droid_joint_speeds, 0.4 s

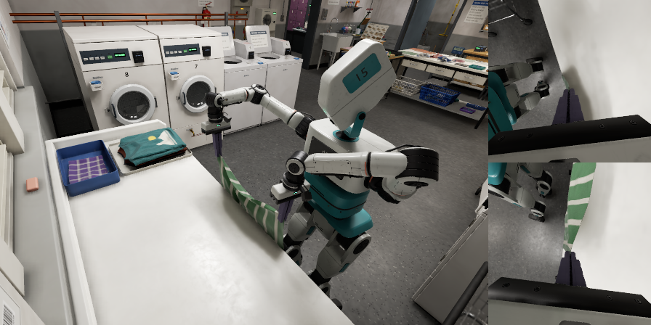R joints 127 60 -117 88 -65 95 -72, 463 -360 1061, -2 14 -99, 99 13 0, 2. L joints 140 23 -129 108 -46 64 150, 401 93 1036, 1 -7 -100, 100 0 1, 3. Torso joints 354. Base. Camera 867 590 1731, -41 -71 -57, -88 46 6

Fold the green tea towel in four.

[-0.09, -0.01, -0.01, -0.02, -0.03, -0.08, -0.03, 1.00, -0.07, -0.04, -0.03, -0.01, -0.05, -0.08, 0.02, 0.98, 0.000, 0.001, 0.000, 0.000]
